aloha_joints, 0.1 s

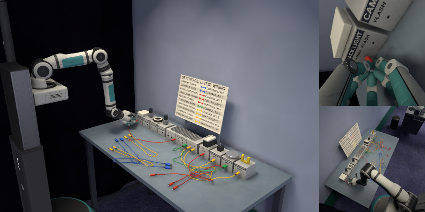R joints 12 75 101 155 55 35, 678 -36 862, 83 18 -53, -55 44 -71, 7, tips 0 -12 147, 12 -4 148, 7 9 147, -7 10 147, -11 -4 148. Torso joints 878. Base. Camera -487 -1811 1748, 59 73 -34, 78 -63 0
[0.201, 1.314, 1.762, 2.704, 0.954, 0.618, 0.04, 0.000, -0.012, 0.147, 0.012, -0.004, 0.148, 0.007, 0.009, 0.147, -0.007, 0.010, 0.147, -0.011, -0.004, 0.148, 0.878, 0.000, 0.000, 0.000]

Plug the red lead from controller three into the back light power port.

[0.228, 1.268, 1.767, 2.559, 0.825, 0.708, 0.02, 0.000, -0.010, 0.147, 0.009, -0.003, 0.147, 0.006, 0.008, 0.146, -0.005, 0.008, 0.146, -0.009, -0.003, 0.147, 0.878, 0.000, 0.000, 0.000]
